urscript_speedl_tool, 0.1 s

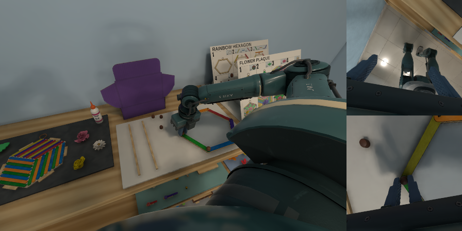R 42 486 431, -8 99 13, 86 0 51, 16. L -327 193 -43, 0 100 0, 75 0 66, 110. Base. Head -41 42. Camera 524, 0 67 74, 100 0 0

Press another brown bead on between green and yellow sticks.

speedl(in_tool([0.000, 0.000, 0.000, 0.00, 0.00, 0.00]), a=5) # right
rq_move(255) # right
speedl(in_tool([0.000, 0.000, 0.000, 0.00, 0.00, 0.00]), a=5) # left
rq_move(0) # left
set_base([0.000, 0.000, 0.00])
set_head([0.00, 0.00])
